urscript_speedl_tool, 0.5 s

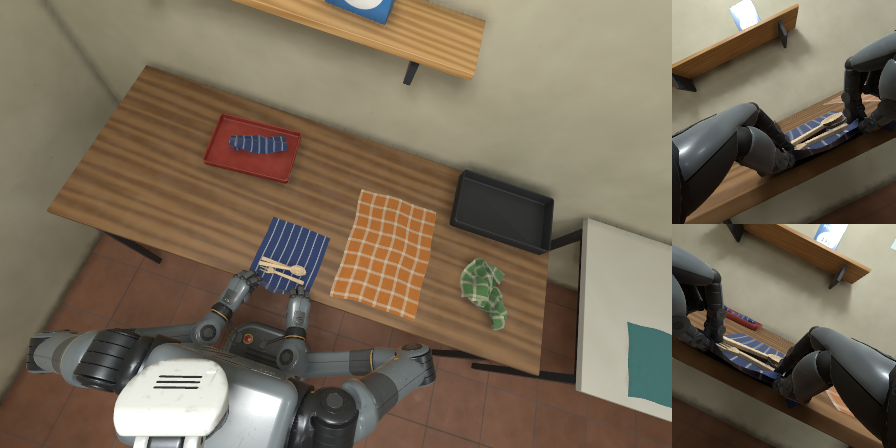R -12 1122 154, -7 78 62, 24 -59 77, 2, tips 17 34 123, 24 53 125, 6 52 125, -13 40 67. L -133 1117 189, 44 75 49, -23 62 -75, 0, tips 17 -37 124, 24 -54 126, 6 -54 125, -13 -40 67. Base. Camera 1146, 11 94 33, 99 -11 0

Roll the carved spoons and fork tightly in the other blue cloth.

speedl(in_tool([0.000, 0.000, 0.000, 0.00, 0.00, 0.00]), a=5) # right
rq_move(255) # right
set_thumb([0.000, 0.011, 0.001]) # right
set_index([0.000, -0.006, -0.002]) # right
set_middle([0.000, -0.007, 0.000]) # right
set_ring([0.000, 0.000, 0.000]) # right
speedl(in_tool([-0.001, 0.005, -0.001, 0.00, 0.00, 0.00]), a=5) # left
rq_move(254) # left
set_thumb([0.002, -0.014, -0.004]) # left
set_index([-0.001, 0.009, -0.003]) # left
set_middle([0.000, 0.011, -0.002]) # left
set_ring([0.000, 0.000, 0.000]) # left
set_base([0.000, 0.000, 0.000])
